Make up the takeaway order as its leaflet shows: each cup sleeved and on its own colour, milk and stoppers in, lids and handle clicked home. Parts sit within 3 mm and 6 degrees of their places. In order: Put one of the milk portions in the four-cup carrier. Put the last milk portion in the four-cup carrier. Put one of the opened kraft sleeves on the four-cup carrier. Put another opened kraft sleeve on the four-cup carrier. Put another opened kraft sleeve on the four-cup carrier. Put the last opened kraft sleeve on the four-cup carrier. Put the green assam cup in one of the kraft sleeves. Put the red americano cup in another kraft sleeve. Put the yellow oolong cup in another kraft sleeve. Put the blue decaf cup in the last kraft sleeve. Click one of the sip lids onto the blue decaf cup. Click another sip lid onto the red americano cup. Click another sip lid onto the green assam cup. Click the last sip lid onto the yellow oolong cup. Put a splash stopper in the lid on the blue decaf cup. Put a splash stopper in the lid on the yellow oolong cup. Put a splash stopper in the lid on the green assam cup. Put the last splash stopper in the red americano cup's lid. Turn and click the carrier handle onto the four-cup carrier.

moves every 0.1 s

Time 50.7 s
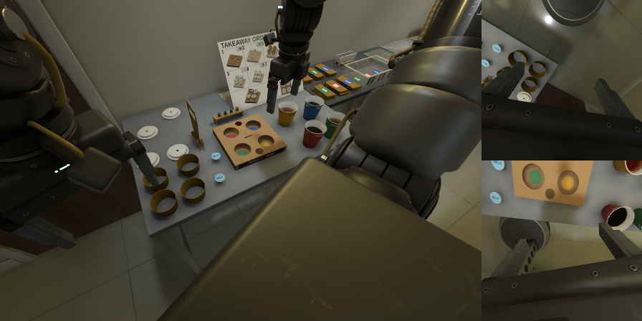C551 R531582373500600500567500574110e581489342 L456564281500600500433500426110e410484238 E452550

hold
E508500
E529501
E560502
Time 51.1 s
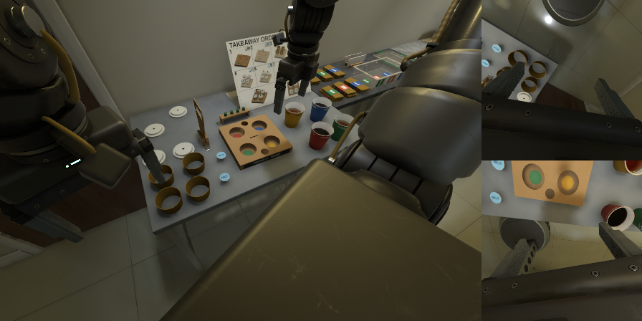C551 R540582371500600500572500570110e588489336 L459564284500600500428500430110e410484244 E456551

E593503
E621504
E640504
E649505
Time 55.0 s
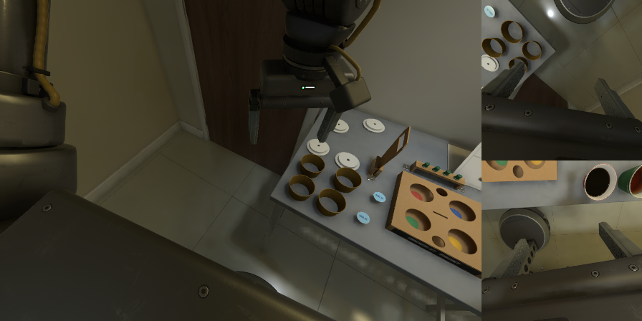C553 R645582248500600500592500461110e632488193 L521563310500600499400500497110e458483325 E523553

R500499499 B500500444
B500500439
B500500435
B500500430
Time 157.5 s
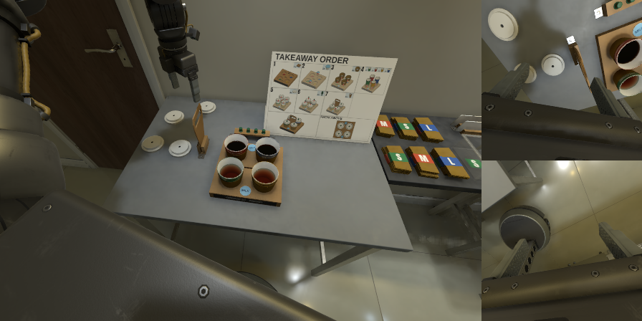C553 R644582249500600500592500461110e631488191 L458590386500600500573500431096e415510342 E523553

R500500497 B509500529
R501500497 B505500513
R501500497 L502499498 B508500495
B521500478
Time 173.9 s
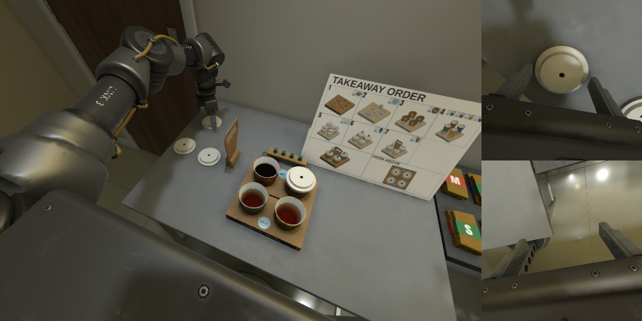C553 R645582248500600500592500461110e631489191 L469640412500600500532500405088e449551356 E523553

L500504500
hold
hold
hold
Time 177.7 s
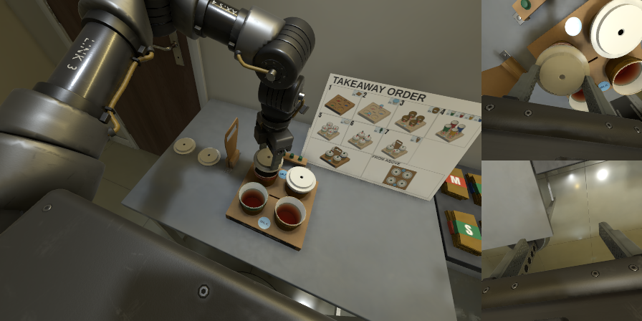C553 R645582248500600500592500461110e631488191 L520610336500600500532500405068e465518348 E523553

L499509500
L499517500
L499520500
L500519500
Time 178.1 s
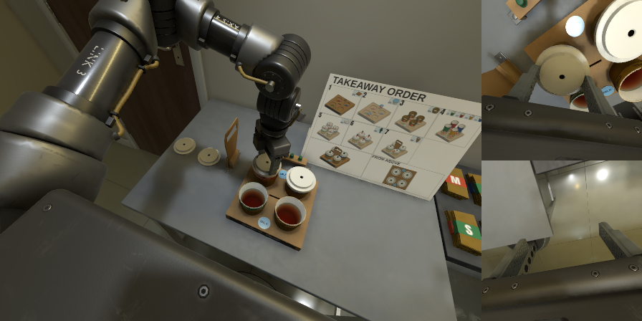C553 R645582248500600500592500461110e631488191 L520617336499600500532500405068e466523349 E523553

L500515500
L500511499
L500509500
hold
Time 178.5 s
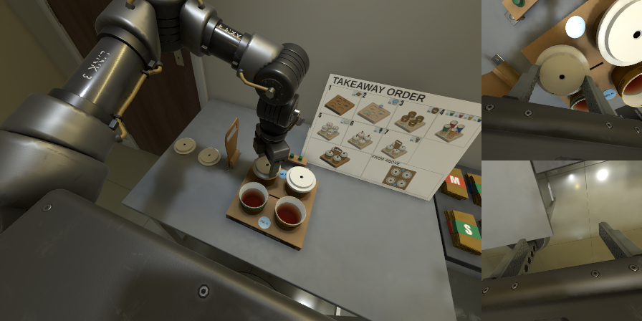C553 R645582249500600500592500461110e632489192 L520620337500600501532501405068e467525351 E523553

L500505501
L499501500
L499498500
L500496500
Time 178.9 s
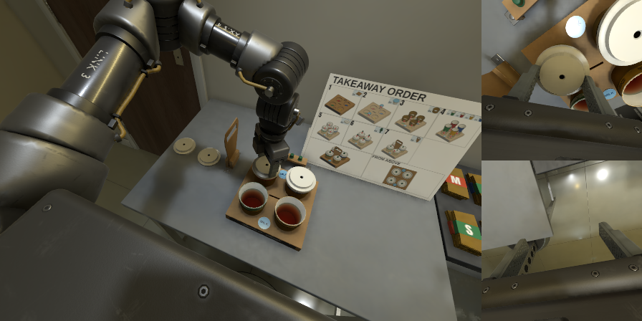C553 R645582248500600500592500461110e631488191 L520619336499600500532500405068e466525350 E523553

L500498500
L500501500
L500502500
hold
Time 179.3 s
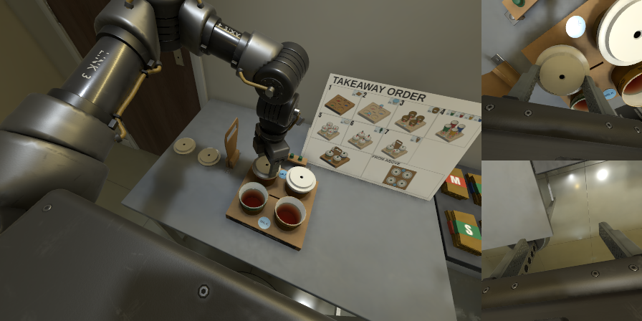C553 R645582248500600500592500461110e631488191 L520619336499600500532500405068e466525350 E523553

hold
L500500500500500500520
hold
hold
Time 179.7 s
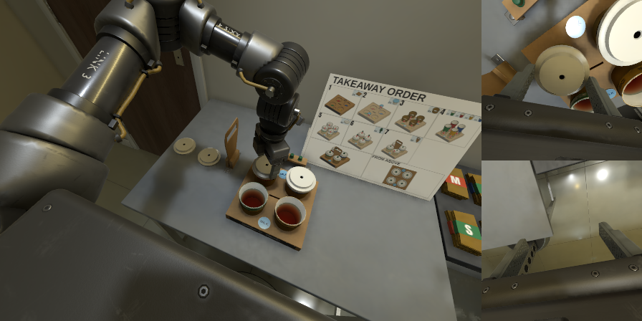C553 R645582248500600500592500461110e631488191 L520619336499600500532500405087e466525350 E523553

hold
hold
hold
L499495500
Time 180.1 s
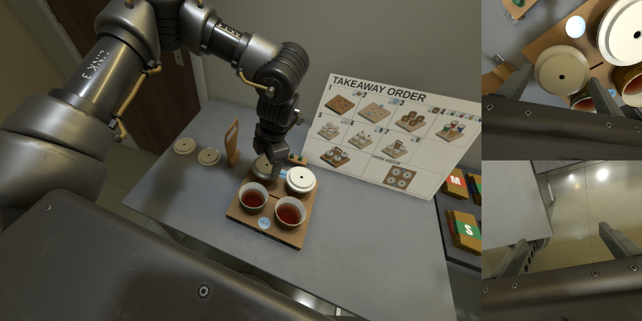C553 R645582248500600500592500461110e631488191 L520619336499600500532500405088e466525350 E523553

L498484501
L493472504
L486464507
L478460511e471468494
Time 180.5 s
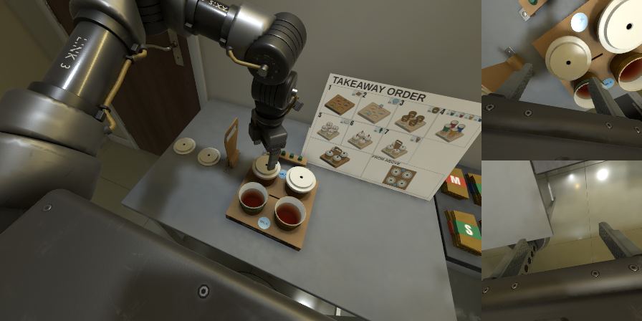C553 R645582248500600500592500461110e631489191 L516607339500600500532500405088e461518349 E523553

L472460515e466461489
L467465518e461466489
L462472521e458478492
L459482523
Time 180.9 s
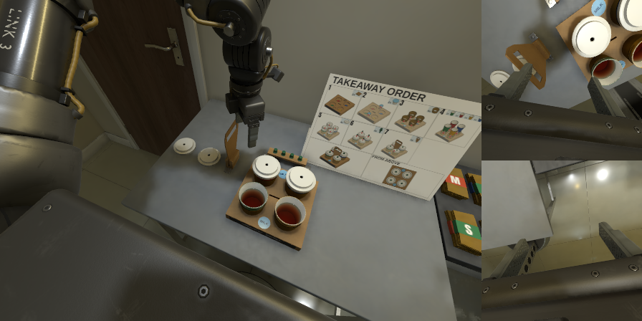C553 R645582248500600500592500461110e631489191 L501593347500600500532500405088e445505345 E523553

L456491525
L454499525
L453502526500500500500
L456508524
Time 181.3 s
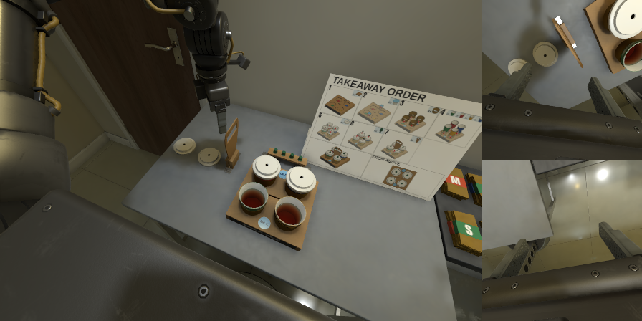C553 R645582248500600500592500461110e631489191 L482592358500600500532500405088e426506344 E523553

L458518522e468513499
L463528521e474517501
L467534519
L469537517
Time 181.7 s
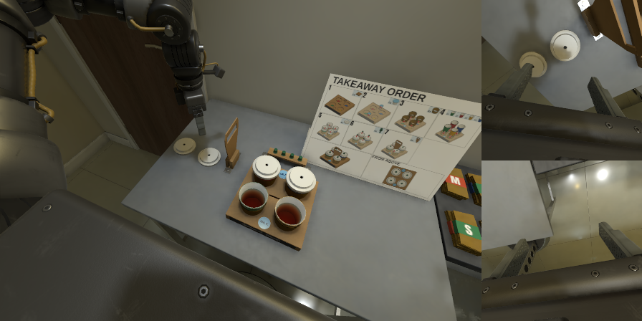C553 R645582248500600500592500461110e631489191 L467605366500600499532499405088e414514345 E523553

L469539517
L469539517
L469538517
L471537516
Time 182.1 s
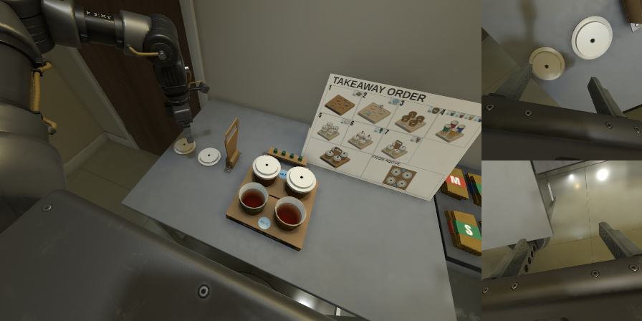C553 R645582248500600500592500461110e632489191 L454621374500600499532499405088e406525346 E523553

L475536513e487528501
L481531510e489527501
L487523507e490523500
L494513504e494516500
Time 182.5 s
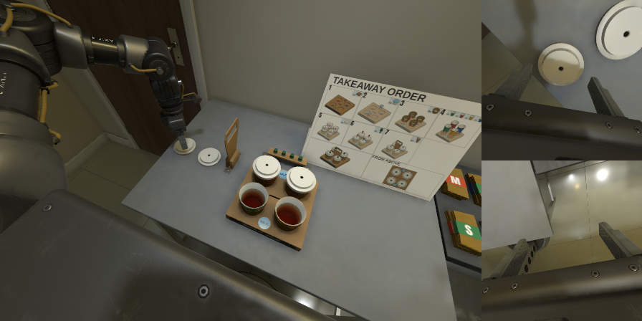C553 R645582248500600500592500461110e632489191 L446633377500600500532500405088e402536346 E523553

L498505501e498506500
L500500501
hold
hold
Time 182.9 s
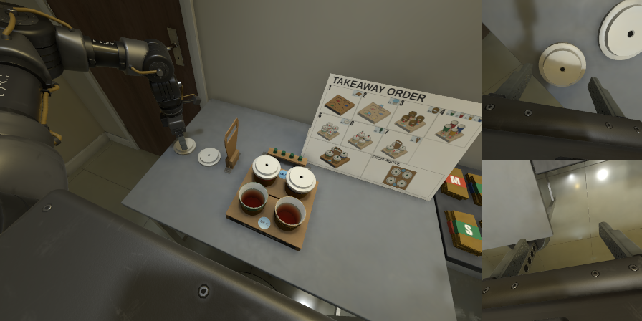C553 R645582248500600500592500461110e631489191 L446634378500600500532500405088e401538346 E523553

L500512499
L499522499
L499520499
L500510500
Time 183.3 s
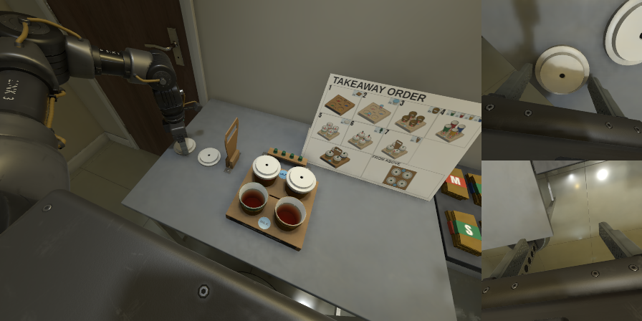C553 R645582248500600500592500461110e631489191 L446641377500600500532500405088e402541347 E523553

L500504500
hold
hold
hold
L500500500500500500472
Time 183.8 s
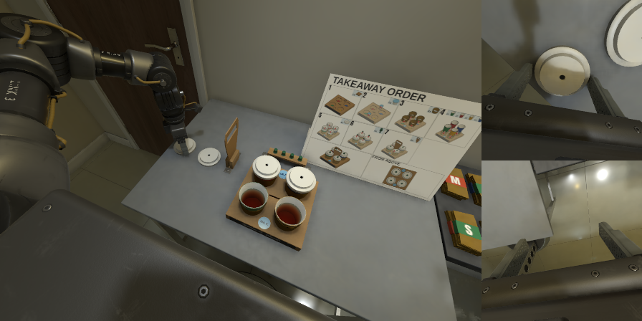C553 R645582248500600500592500461110e631489191 L446642378500600500532500405088e402542347 E523553

hold
hold
hold
hold
hold
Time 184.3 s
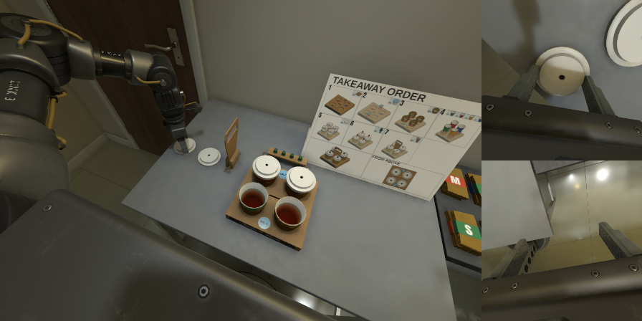C553 R645582248500600500592500461110e631489191 L446642378500600500532500405068e402542347 E523553

L500498499
L501488497
L503478492
L509471481
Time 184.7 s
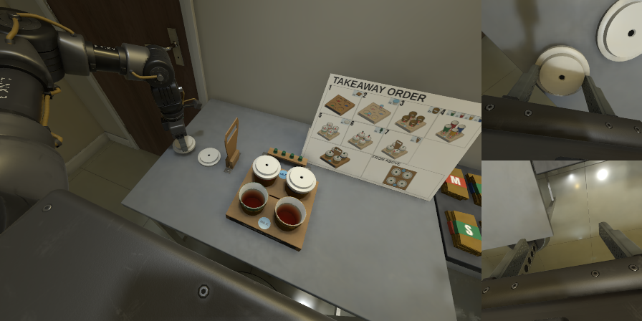C553 R645582248500600500592500461110e631489191 L447635375500600500532500405068e401539346 E523553

L514470469
L520473459
L523478454
L527480454e512483503
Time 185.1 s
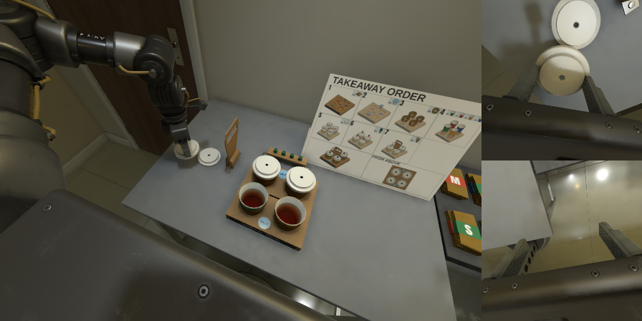C553 R645582248500600500592500461110e631489191 L455624358500600501532501405068e400534345 E523553

L530481455
L533482456
L535483457
L538483459
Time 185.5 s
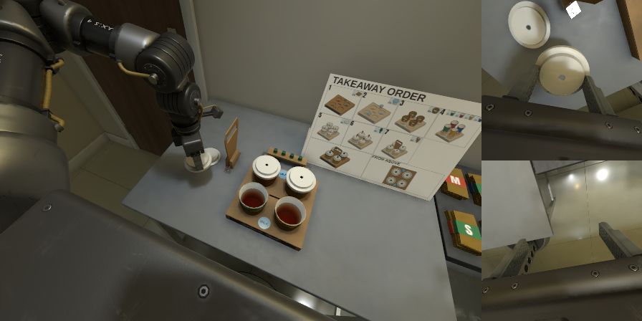C553 R645582248500600500592500461110e631488191 L469617340500600501532501405068e412526348 E523553

L540485461e551479508
L542487463e556480506
L544487465e560481502
L547489468e561484499
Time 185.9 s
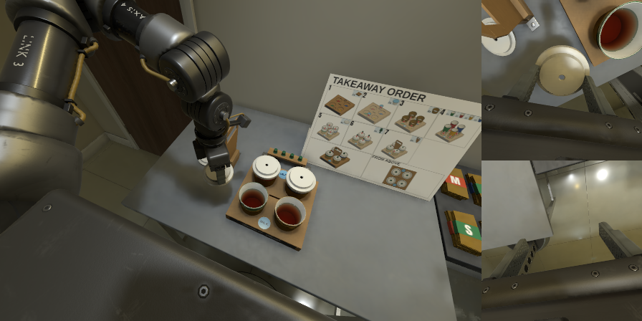C553 R645582248500600500592500461110e631489191 L487611325499600500532501405068e435518350 E523553

L548491470e561487495
L546494474e557491492
L540497479
L530502485
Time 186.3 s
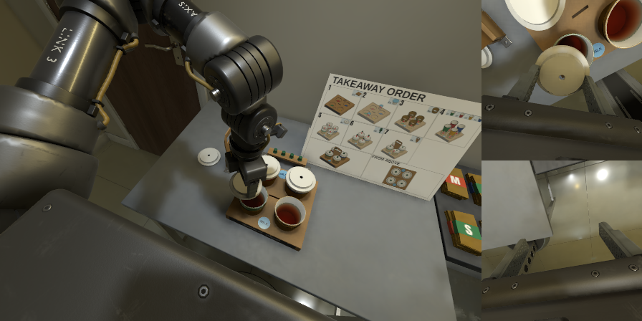C553 R645582248500600500592500461110e631488191 L505609314499600500532500405068e459513348 E523553

L520505490
L510504496
hold
hold
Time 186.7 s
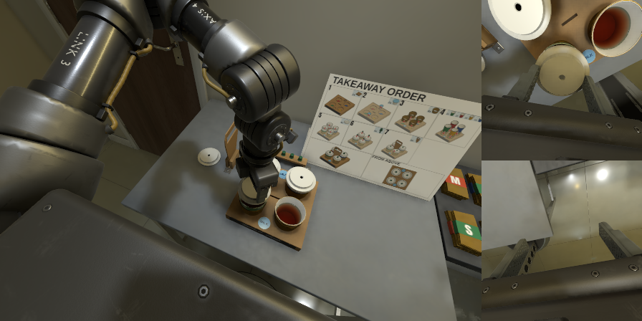C553 R645582248500600500592500461110e631489191 L509610312500600500532500405068e466515346 E523553

hold
L500509500
L500518500
L499521501
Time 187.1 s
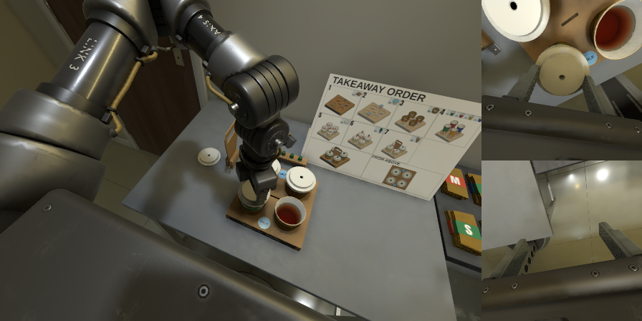C553 R645582248500600500592500461110e631489191 L509615313500600500532500405068e467518348 E523553

L499518501
L499515500
L500511499
L500509499
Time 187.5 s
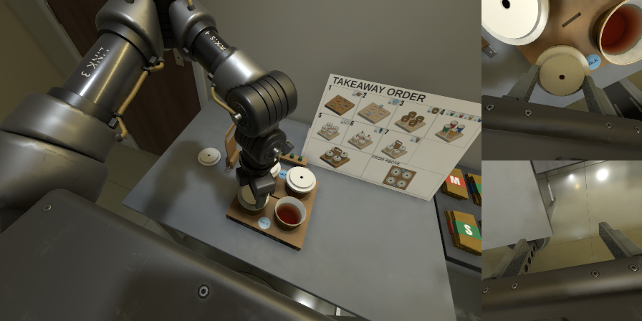C553 R645582248500600500592500461110e632489191 L509620313500600500532500405068e469523349 E523553

hold
L499505500
L499502500
L500498500
